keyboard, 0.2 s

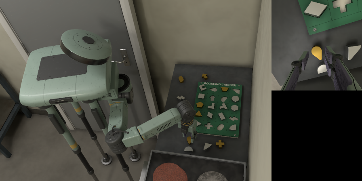R -6 1527 903, 0 100 0, 85 0 -52, 41. Base. Camera 1578, -15 76 63, 98 19 0

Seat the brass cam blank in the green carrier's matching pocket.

> a1 f2 s1
